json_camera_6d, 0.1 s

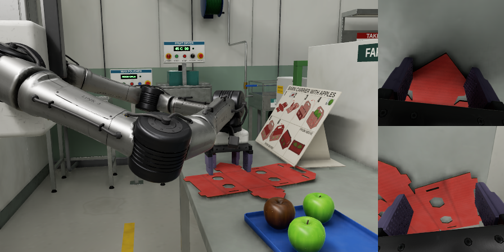R 107 113 887, 2 98 18, -98 5 -18, 94. L 128 132 1185, 2 98 18, 94 -8 32, 78. Base. Camera 1209, -2 -98 -18
{"right": {"position": [0.107, 0.113, 0.887], "rotation": [0.185, 0.174, -0.967, -0.983, 0.054, -0.178], "gripper": 0.094}, "left": {"position": [0.128, 0.132, 1.185], "rotation": [-0.333, -0.167, 0.928, 0.943, -0.075, 0.325], "gripper": 0.078}, "base": [0.000, 0.000, 0.000]}

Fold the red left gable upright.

{"right": {"position": [0.107, 0.114, 0.877], "rotation": [0.176, 0.175, -0.969, -0.984, 0.052, -0.170], "gripper": 0.094}, "left": {"position": [0.130, 0.134, 1.174], "rotation": [-0.325, -0.167, 0.931, 0.946, -0.074, 0.317], "gripper": 0.075}, "base": [0.001, 0.003, 0.008]}
